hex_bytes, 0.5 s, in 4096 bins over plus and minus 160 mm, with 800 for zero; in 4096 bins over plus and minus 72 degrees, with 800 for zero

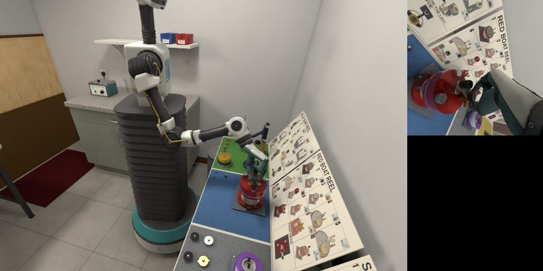R 225 541 591, -13 87 -48, 96 0 -26, 11, tips 11 28 125, 17 63 125, 7 45 63, -10 42 56, -22 42 51. Base. Camera 712, 1 51 86, 100 -2 0

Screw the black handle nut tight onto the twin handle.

80B8057FF800800800CD58367BC8037F785B8058007E685B8027EF8627FF7F2841800800800
